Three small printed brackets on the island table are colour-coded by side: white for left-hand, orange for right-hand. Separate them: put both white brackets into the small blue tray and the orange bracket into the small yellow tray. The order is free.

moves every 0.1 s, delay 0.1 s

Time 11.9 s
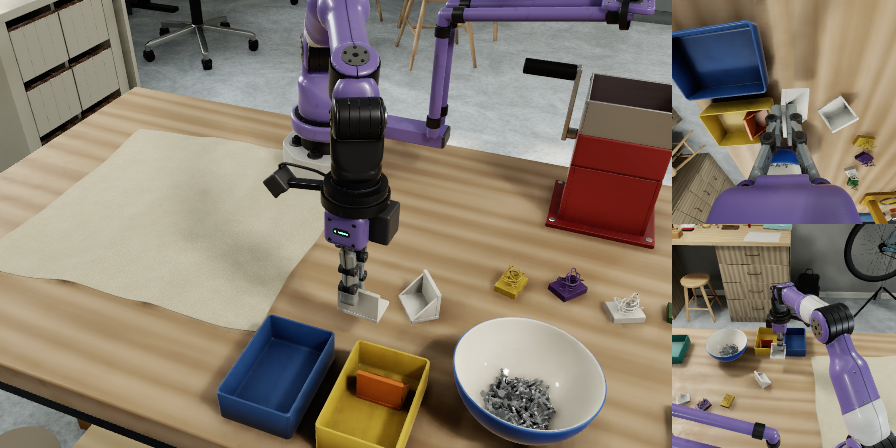C535 R503618385499600500543500590004

R460499478
R469505482499498500500
R481508489
R490507495500499501500
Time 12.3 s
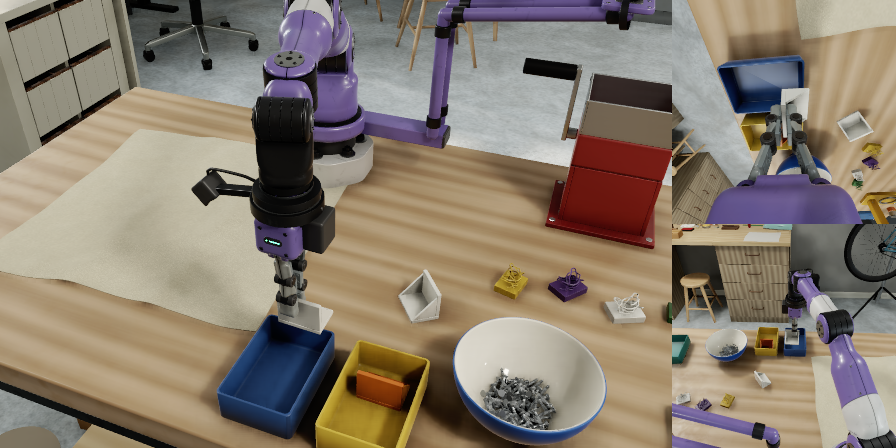C535 R486617375500600500539500592004

R496503498
hold
hold
R500506500
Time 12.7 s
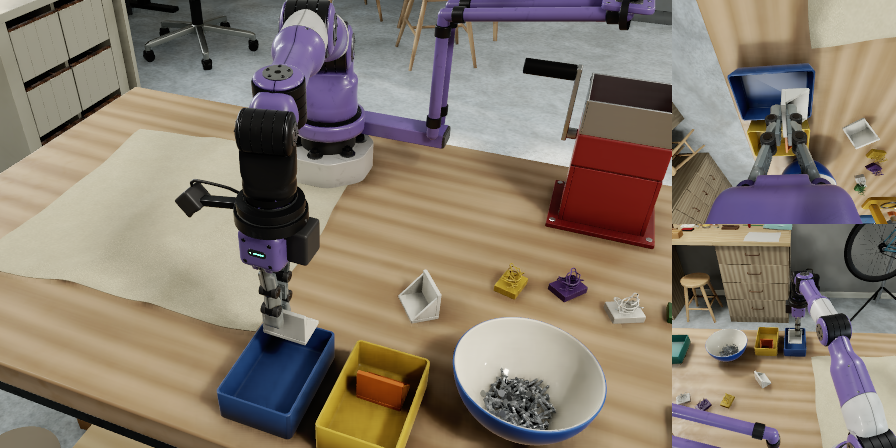C535 R484618375499600500538500592004

R500512499
R500518499
R499522499499499499500
R499521500
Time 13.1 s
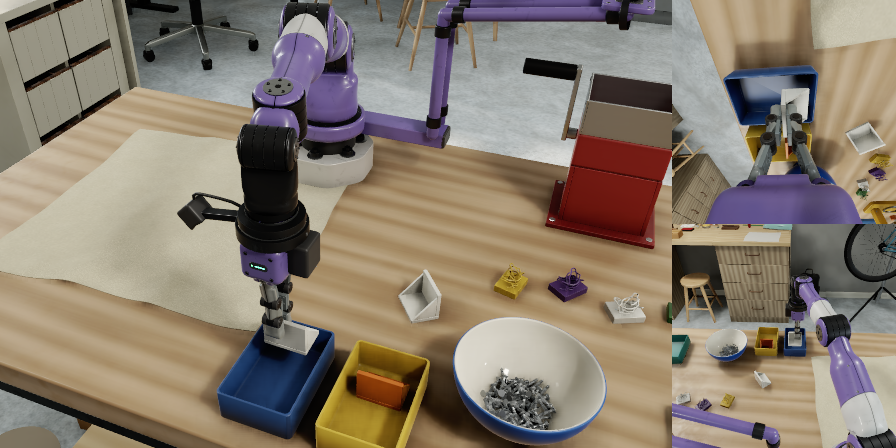C535 R485623374499600500538500592004

R499518500
R499513499
R500508499
R500503500
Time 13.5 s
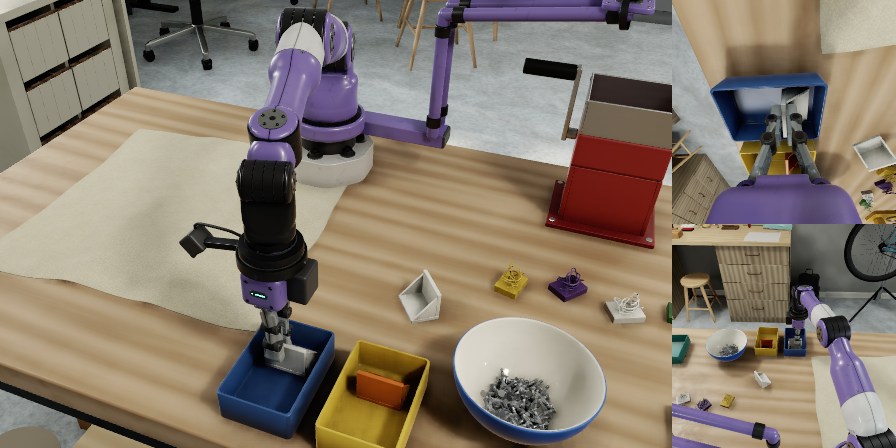C535 R484631374500600500537500593004

hold
R500500500
hold
R500500500500500500522
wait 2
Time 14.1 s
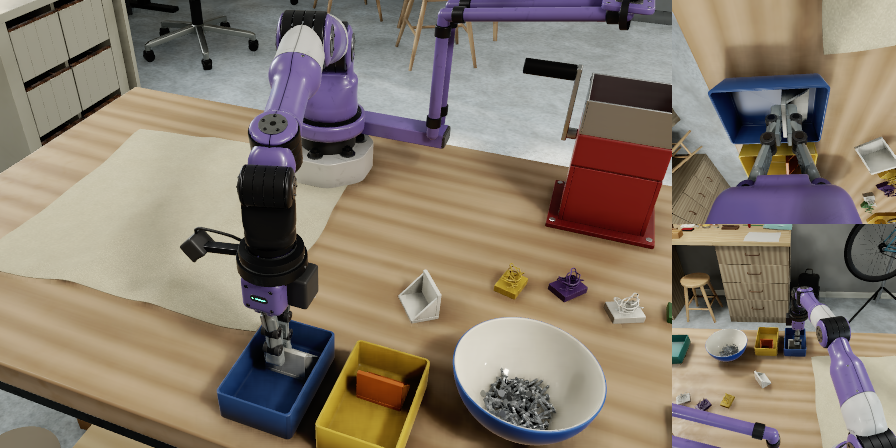C535 R484631374500600499537500593004

hold
hold
hold
R500499500
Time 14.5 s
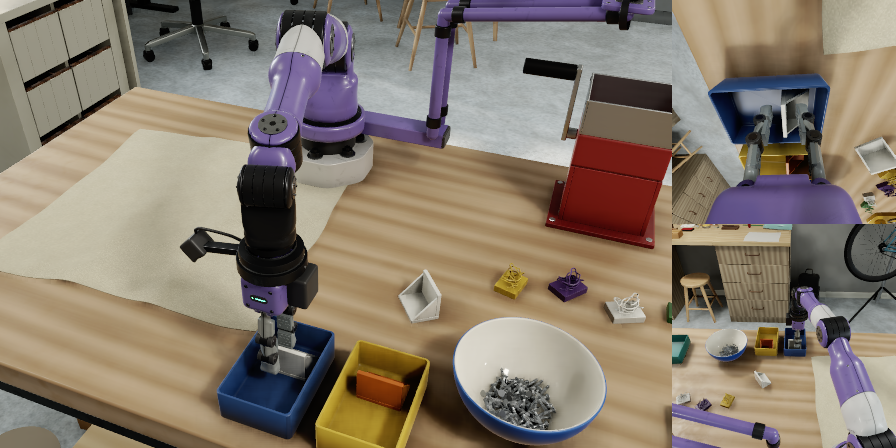C535 R484631374500600499538500593028

R500493500
R501485501
R505475503500503500500
R511470507499508500500
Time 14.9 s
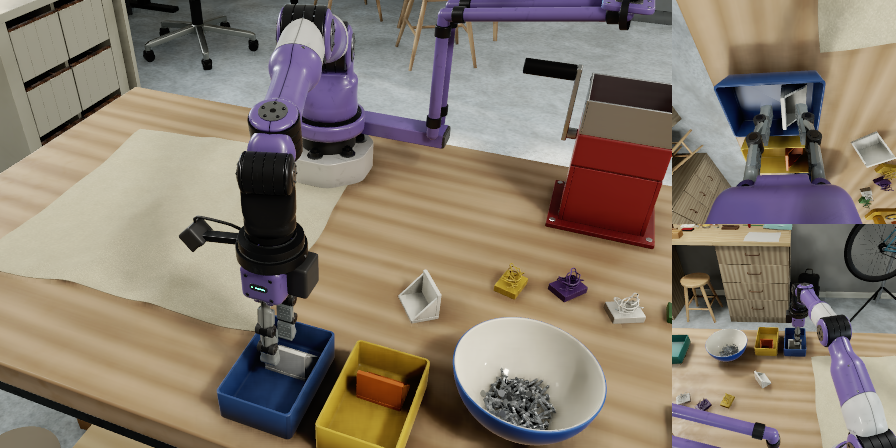C535 R484627375500600499538501592028

R521477513498513500500
R529489518498516500500
R533497521498518499500
R533501522497520498500
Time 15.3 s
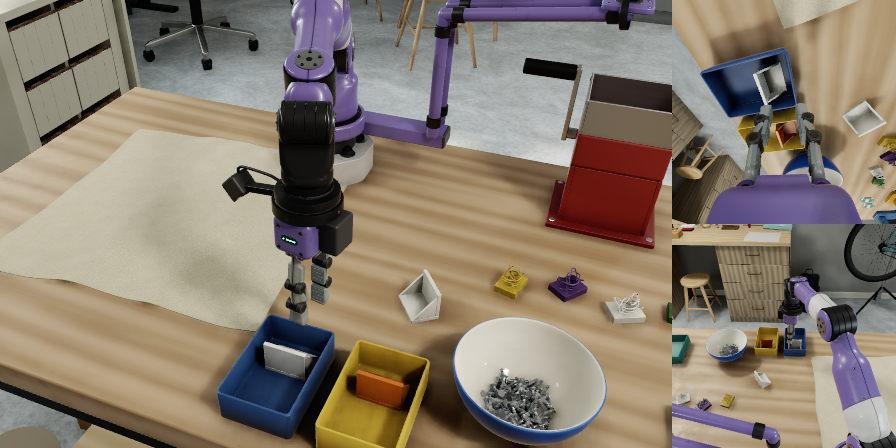C535 R496619382499600496559504580028

R532502521497521498500
R532501520497521498500
R532501520497521497500
R532502520497521496500
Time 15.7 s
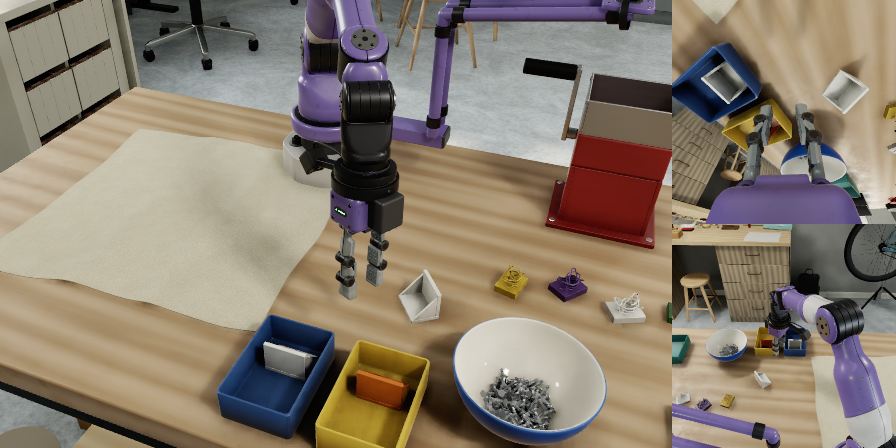C535 R509619390500600491579506561028

R533502521498520495500
R533501521498519495500
R531503519498516496500
R527505516499512496500
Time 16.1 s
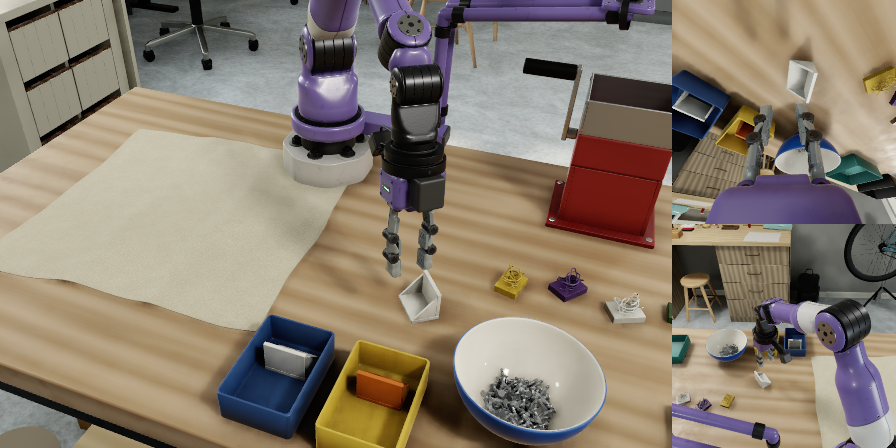C535 R523620399502599486594503535028

R518506511500508497500
R510507506500504498500
R504505502
hold
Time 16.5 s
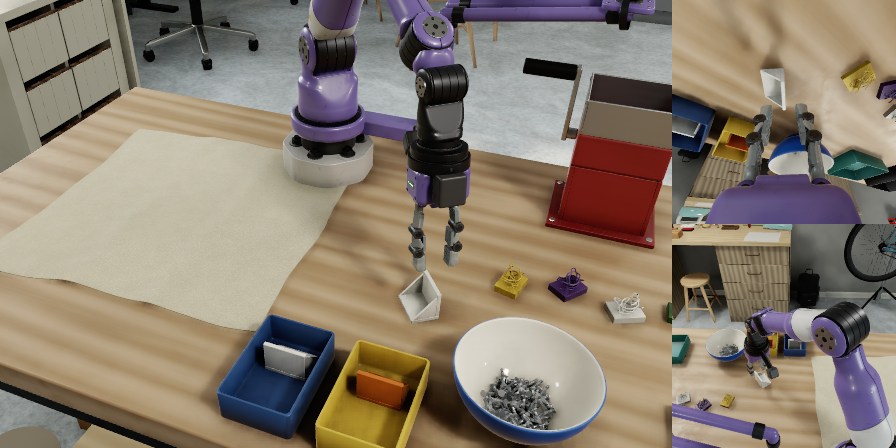C535 R530622403504599485597500525028

hold
R500506500
R500513500500501500500
R499518500
R499520500
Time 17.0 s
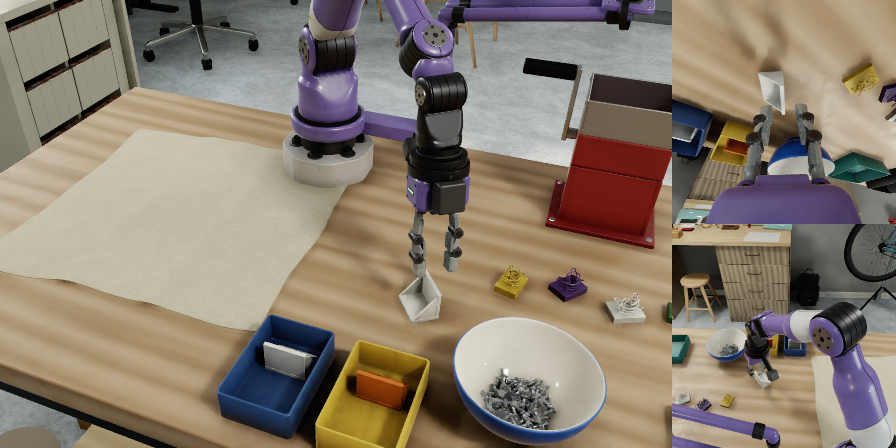C535 R530625403504599485597500524028

R499516500
R500510500
R500505500
hold
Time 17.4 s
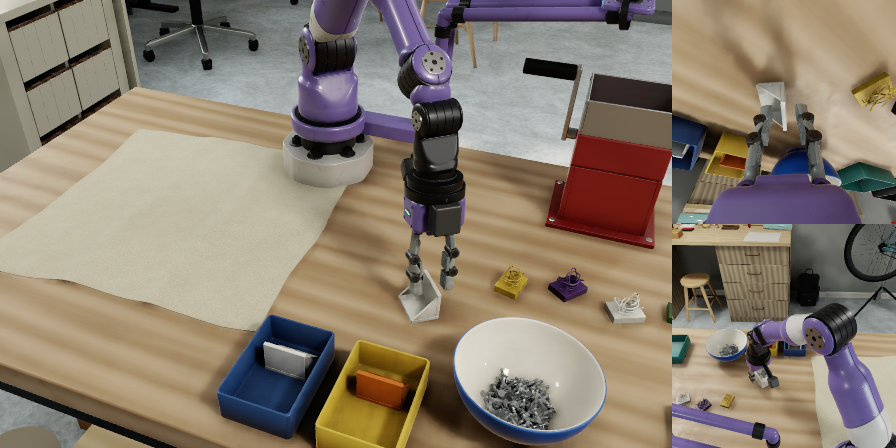C535 R529632403504599485597500524028

hold
hold
R500500500500501500472
hold
hold
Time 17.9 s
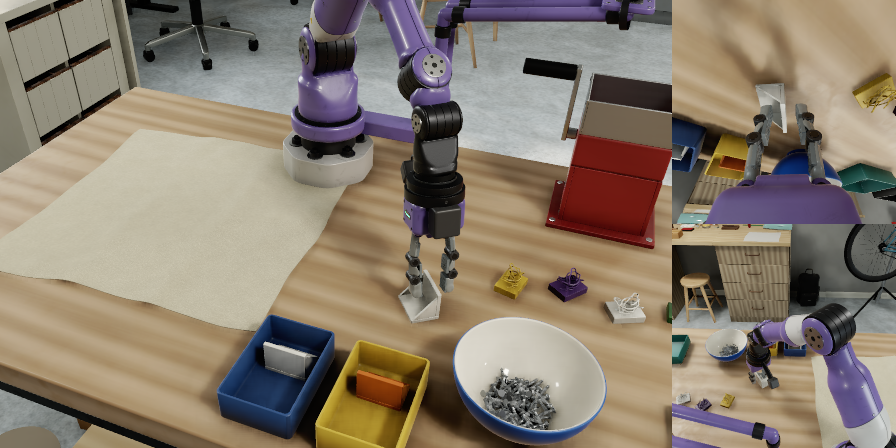C535 R529633403504599485597500524028

hold
hold
hold
R500496500
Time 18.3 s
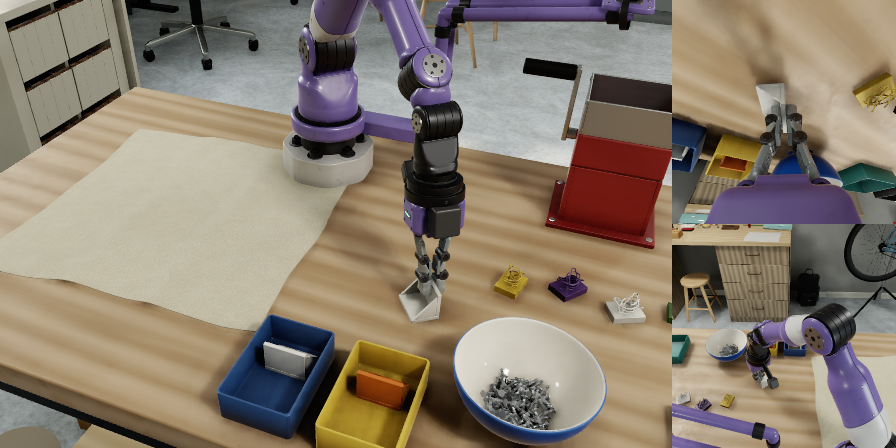C535 R529633403504599485597500523004

R500489500
R499479499
R496467497500502500500
R489465491500506500500
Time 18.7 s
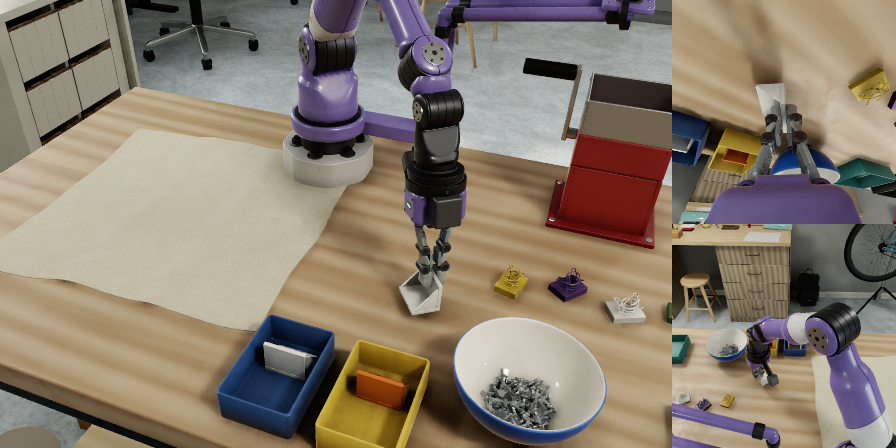C535 R529626403504599485597500523004

R479472482500510500500
R470483475500512500500
R466494472500513500500
R465500472499514501500
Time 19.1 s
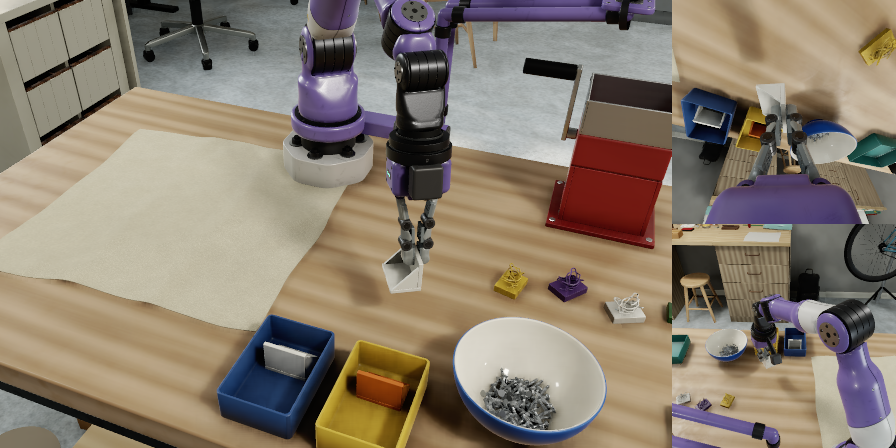C535 R521615396502599485599499511004

R465501472499515501500
R465501471499515500500
R465501471499515500500
R465501471499515500500
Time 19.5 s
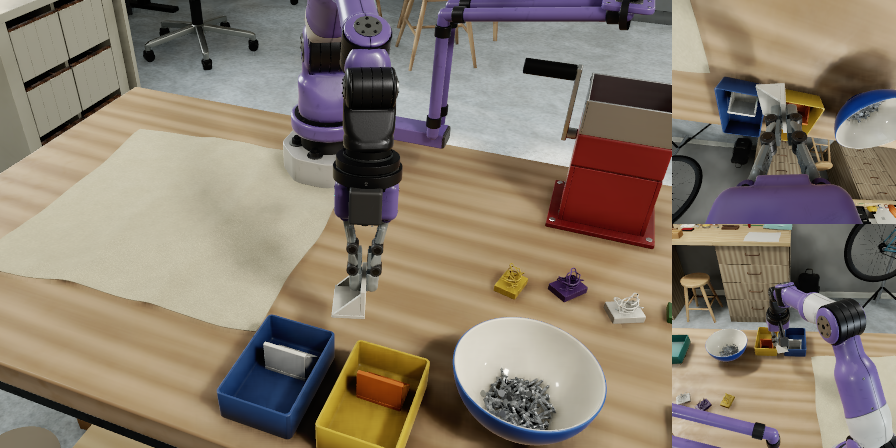C535 R505615384499599484599499489004

R465502470499514501500
R466502472499512501500
R469503474499510501500
R476505480499507500500
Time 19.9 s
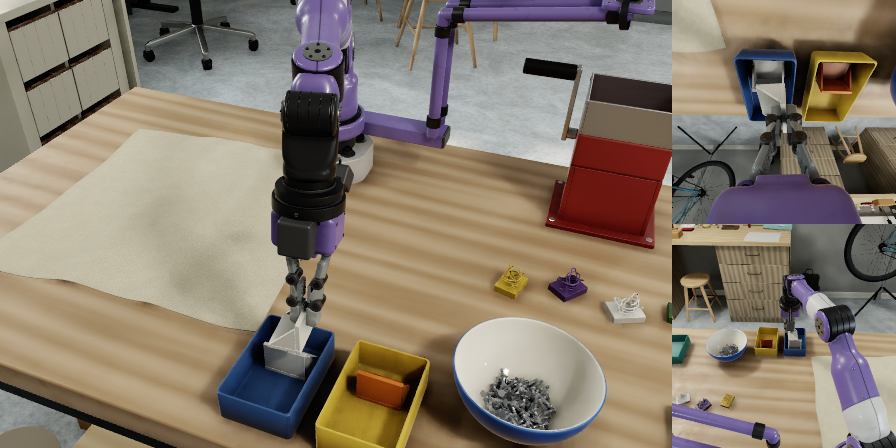C535 R490616371496599485595499469004

R486506488499504500500
R494505494
R498503497
hold
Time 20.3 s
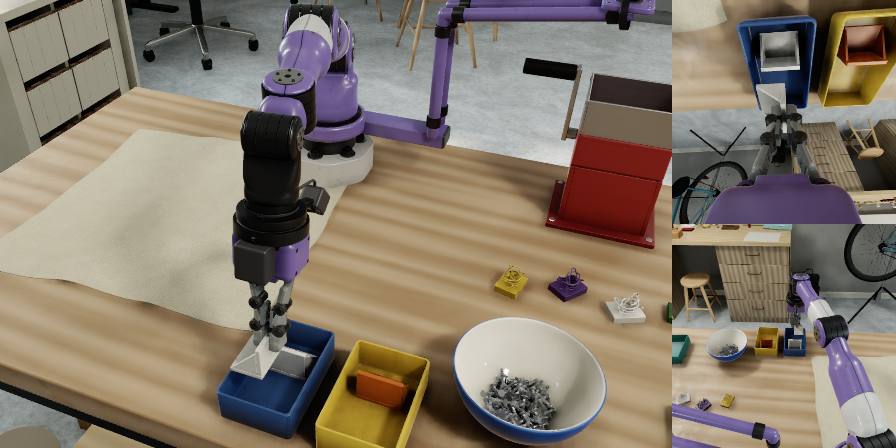C535 R483618366495599484593499462004

hold
hold
R500505500
R500511500
R500518500
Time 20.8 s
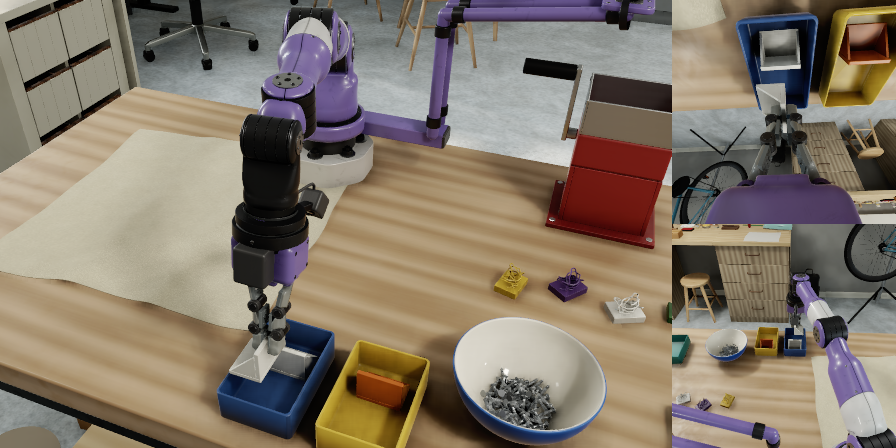C535 R483619365494599484593499462004

R501522500501500500500
R501522500
R500518499
R500513499
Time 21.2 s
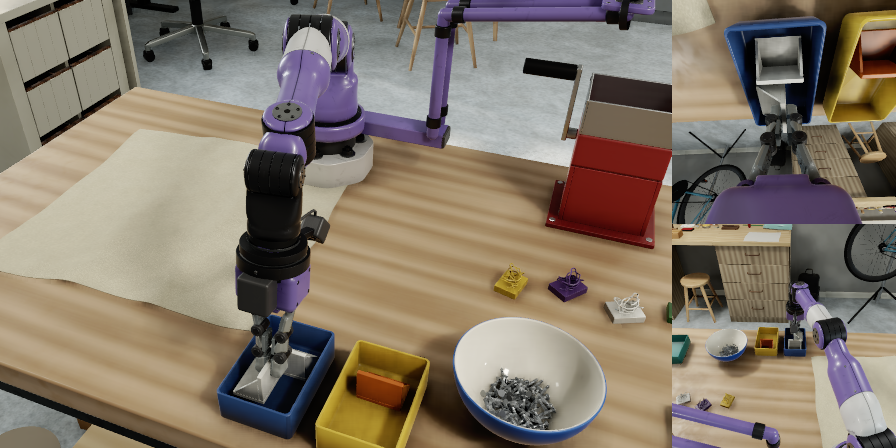C535 R483629365494599485593500462004

R500508500
hold
hold
R500500500
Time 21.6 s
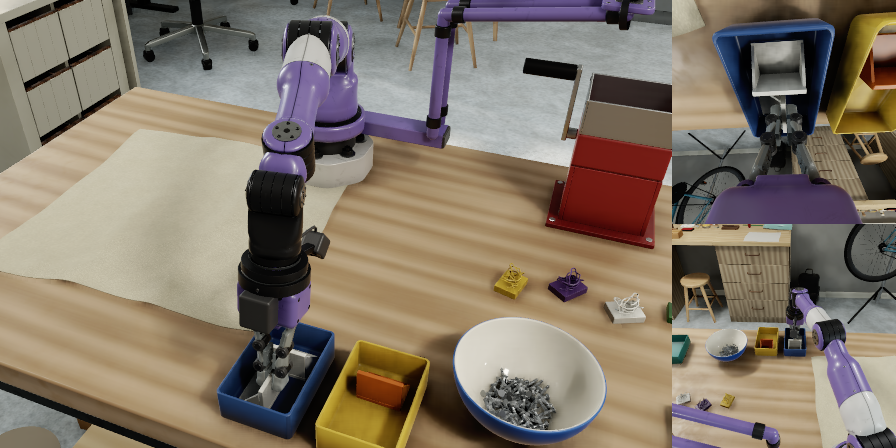C535 R483632365494599485593500462004

hold
R500500500501500501522
hold
R500500500500501500500
hold
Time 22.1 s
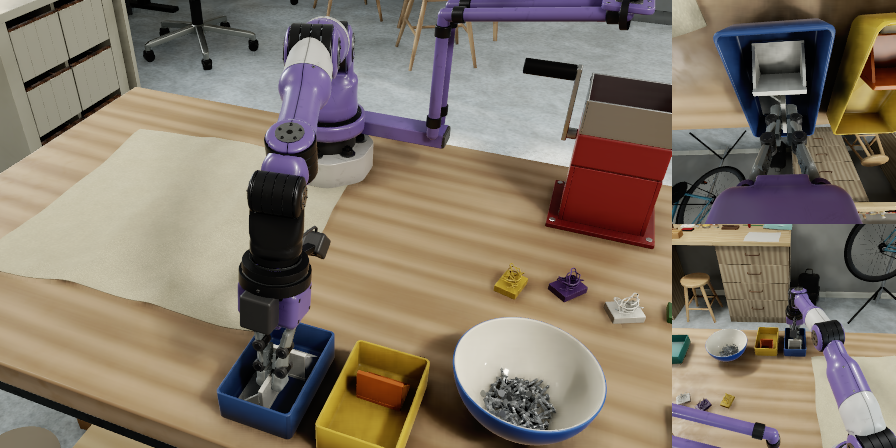C535 R483632365494599486593501462004

hold
hold
R500499500
R500493500
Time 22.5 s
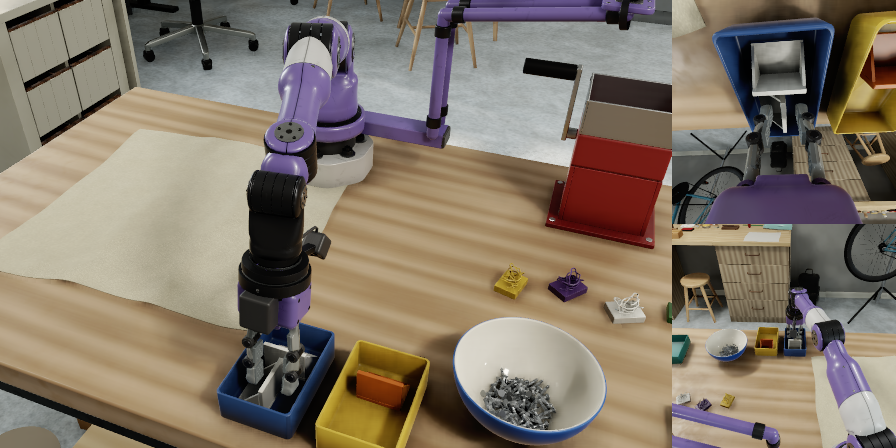C535 R483632365494599486592500461028

R500485501
R501473503499499499500
R501463507500499498500
R502460517505500497500
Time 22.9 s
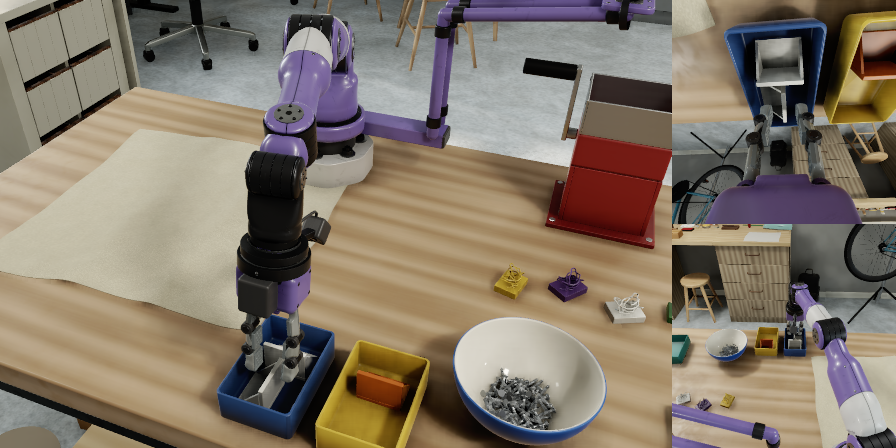C535 R483625366494599485593499462028

R503462526509500497500
R503467534510500498500
R504472539510500498500
R504474540
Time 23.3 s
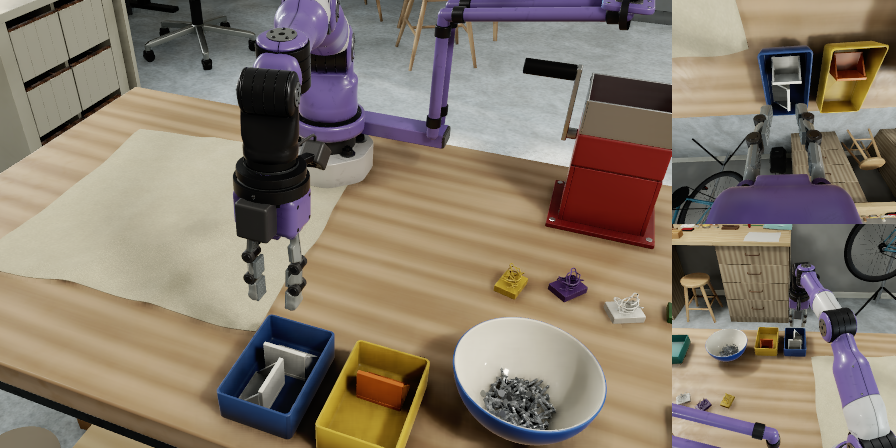C535 R485608376498600494593500462028

R504474540503501499500
R504477537
R503480531502500500500
R502486522
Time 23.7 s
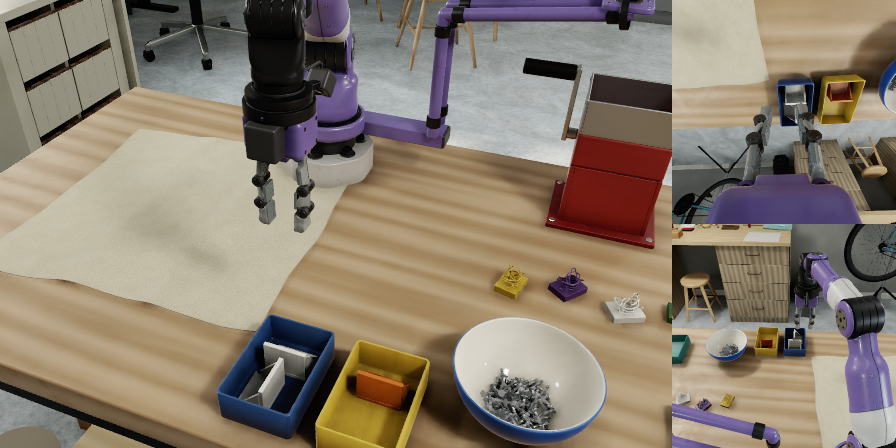C535 R487596394500600499592500462028

R502492514
R501497507
hold
hold
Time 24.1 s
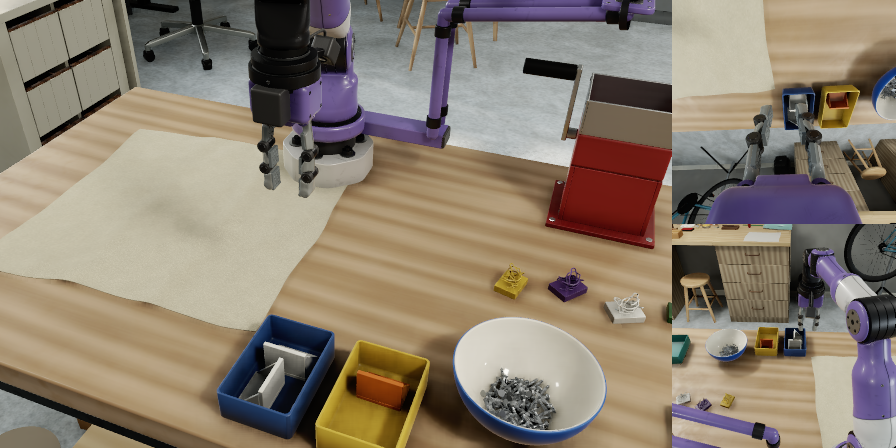C535 R487593399499600500592501462028

hold
hold
hold
hold
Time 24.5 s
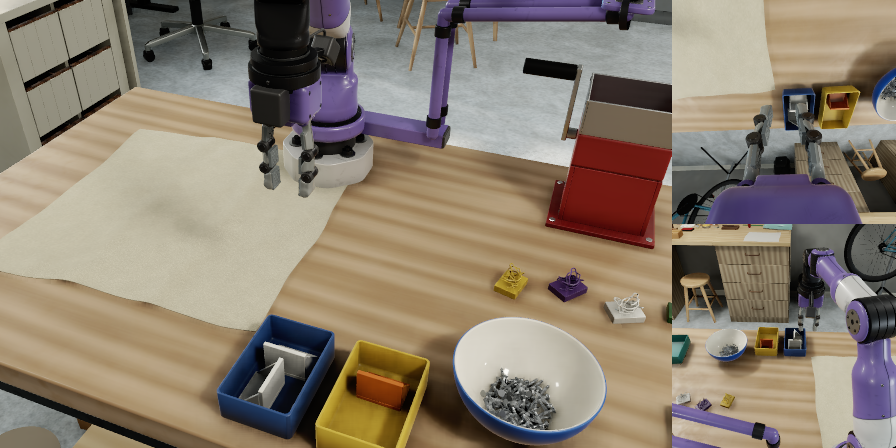C535 R487593399499600501592501462028

hold
hold
hold
hold
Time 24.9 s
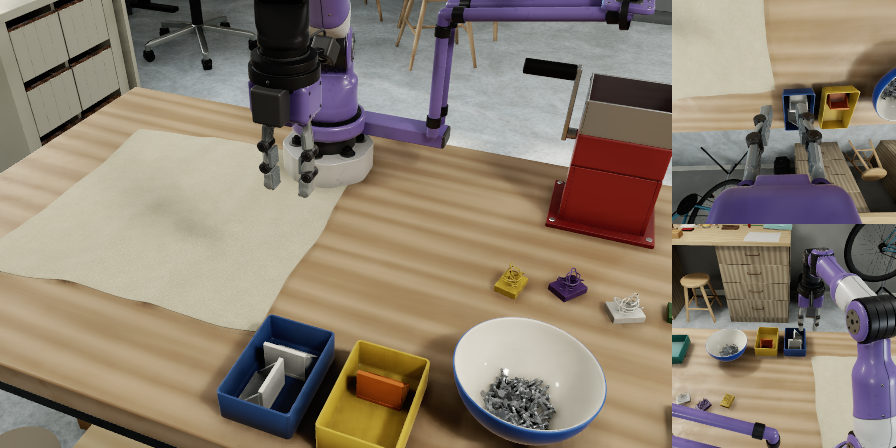C535 R487593399499600501592501462028

done
